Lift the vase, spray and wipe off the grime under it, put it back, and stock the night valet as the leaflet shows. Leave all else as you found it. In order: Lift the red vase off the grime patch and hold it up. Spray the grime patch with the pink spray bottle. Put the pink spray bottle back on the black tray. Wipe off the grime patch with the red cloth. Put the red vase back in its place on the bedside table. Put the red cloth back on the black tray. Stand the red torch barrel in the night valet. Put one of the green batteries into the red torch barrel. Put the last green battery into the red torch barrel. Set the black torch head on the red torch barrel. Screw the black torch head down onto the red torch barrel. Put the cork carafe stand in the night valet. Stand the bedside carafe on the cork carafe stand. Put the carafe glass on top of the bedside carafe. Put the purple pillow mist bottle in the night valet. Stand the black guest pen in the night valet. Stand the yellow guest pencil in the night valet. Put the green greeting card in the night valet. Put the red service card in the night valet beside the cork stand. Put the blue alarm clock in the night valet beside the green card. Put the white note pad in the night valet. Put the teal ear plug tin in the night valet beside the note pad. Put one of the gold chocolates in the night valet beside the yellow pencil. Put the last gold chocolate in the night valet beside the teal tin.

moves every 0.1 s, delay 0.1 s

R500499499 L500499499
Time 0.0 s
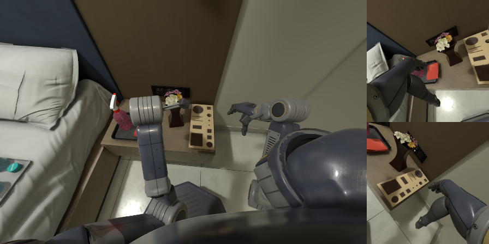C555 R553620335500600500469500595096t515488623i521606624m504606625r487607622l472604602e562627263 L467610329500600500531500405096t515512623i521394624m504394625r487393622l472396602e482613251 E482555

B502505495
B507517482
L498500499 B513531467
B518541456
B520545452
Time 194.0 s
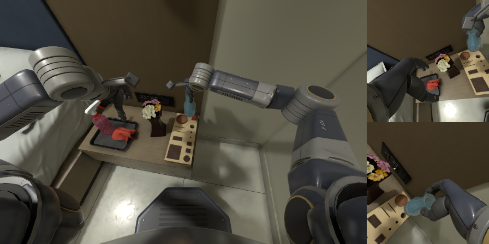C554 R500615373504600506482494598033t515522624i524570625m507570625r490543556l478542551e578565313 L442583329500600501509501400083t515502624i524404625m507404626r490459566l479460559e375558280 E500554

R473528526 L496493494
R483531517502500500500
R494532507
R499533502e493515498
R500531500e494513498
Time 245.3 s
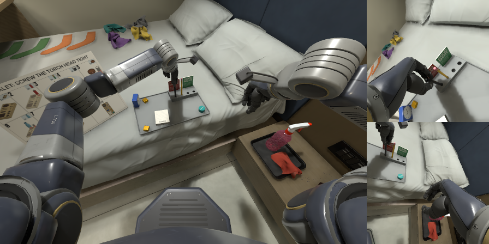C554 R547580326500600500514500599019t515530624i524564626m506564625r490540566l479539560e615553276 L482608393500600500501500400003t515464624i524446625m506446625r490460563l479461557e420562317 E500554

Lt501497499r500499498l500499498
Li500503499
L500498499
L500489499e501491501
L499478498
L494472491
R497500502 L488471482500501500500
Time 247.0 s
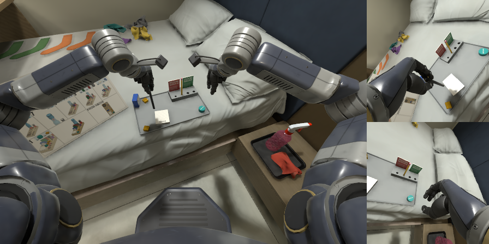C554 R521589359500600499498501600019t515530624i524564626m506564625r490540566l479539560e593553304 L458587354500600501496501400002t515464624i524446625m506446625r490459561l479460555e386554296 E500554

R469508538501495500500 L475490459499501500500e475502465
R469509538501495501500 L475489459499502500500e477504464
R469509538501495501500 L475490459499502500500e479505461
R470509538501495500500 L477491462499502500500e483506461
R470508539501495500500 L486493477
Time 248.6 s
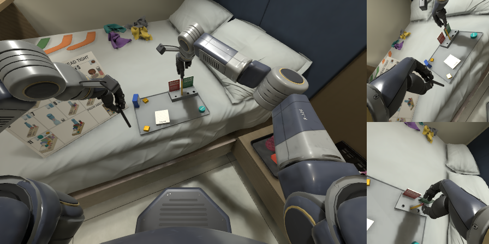C554 R491598396500600500481500598019t515530624i524564626m507564625r490540567l479539560e557557320 L440581326500600500492500400002t515464624i524446625m506446625r490459561l479460555e370557269 E500554

Lt502496499i499503499r500500499
hold
hold
R501509499
R502519498501500500500
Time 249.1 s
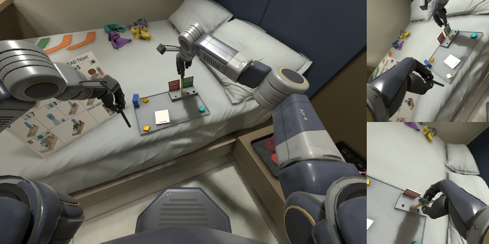C554 R491598396500600500481500598019t515530624i524564626m507564625r490540567l479539560e557557320 L440581326500600500492500400002t516464624i524446625m506446625r490459561l479460555e370557269 E500554

R502521499
R502518499
R501512499
R500506499
hold
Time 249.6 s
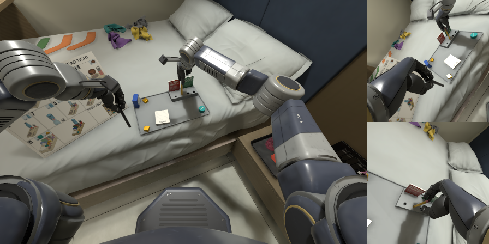C554 R492608396500600500481500598019t515530624i524564626m507564625r490540567l479539560e558563319 L440581326500600500492500400002t516464624i524446625m506446625r490459561l479460555e370557269 E500554

hold
Rt500504500i500495500m500495500
hold
Rt500504500i500494500m500494500
Rt500504500i500494500m500494500
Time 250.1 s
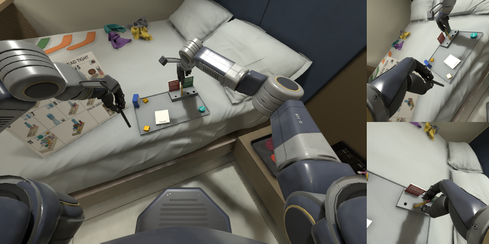C554 R492609396500600501481499598011t515533624i524560626m507559626r490540567l479539560e558563319 L440581326500600500492500400002t516464624i524446625m506446625r490459561l479460555e370557269 E500554

Rt500504500i500494500m500494500 Lt500496499m500501500
Ri500494500m500494500
Rt500504500i500495499m500495499
Rt500501500m500499499
Rt501504499m500499499r500500498l500500499
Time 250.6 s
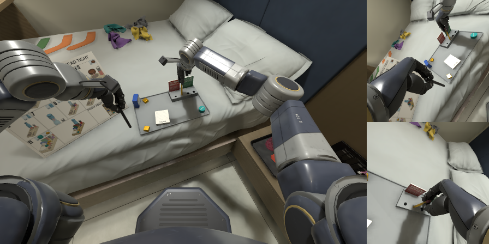C554 R492609396500600501481499598001t515537625i524552626m507552626r490540567l479539560e558563319 L440581326500600500492500400002t516463624i524446625m506446625r490459561l479460555e370557269 E500554

Rr500500497l500500498
Ri499497499m500497499l500500497
Rt500504499r500500497
hold
hold
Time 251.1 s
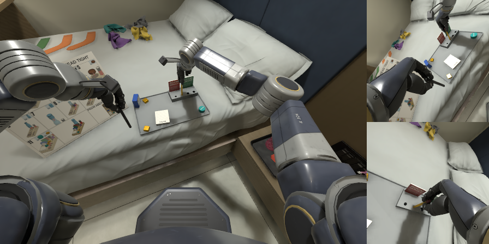C554 R492609396500600501481499598000t515537624i524552625m507551625r490540563l479540557e558563319 L440581326500600500492500400002t516463624i524446625m506446625r490459561l479460555e370557269 E500554

R501488499
R503476497
R509470488500498500500r500501499l500501499
R518471477500496500500
R527477468500495500500
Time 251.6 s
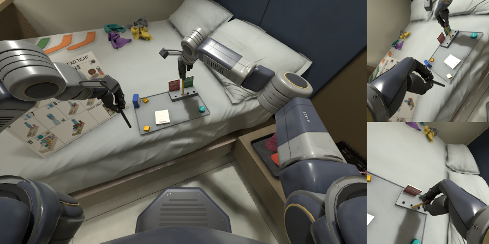C554 R495599392500600501479499598000t515537624i524552625m507551625r490541562l478540556e561560319 L440581326500600500492500400002t516463624i524446625m506446625r490459561l479460555e370557269 E500554

R532486461499493500500
R533490458499493500500e546503481
R533491457499493500500e544502478
R533490457499492500500e543503474
R534489458500492500500e539503472
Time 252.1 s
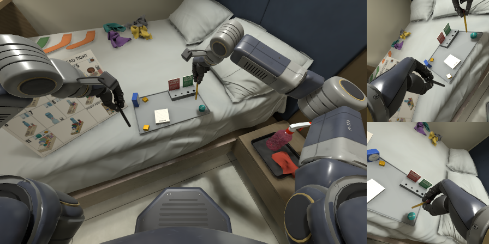C554 R512589371500600501467499594000t515537624i524552625m507551625r490541561l478540556e585558310 L440579326500600500492500400002t516463624i524446625m506446625r490459561l479460555e370556270 E500554

R533490458499493500500e536504470
R533490458499493500500e534505467
R533490458499493500500e531506465
R533490458499492500500e529508462
R533490458499492500500
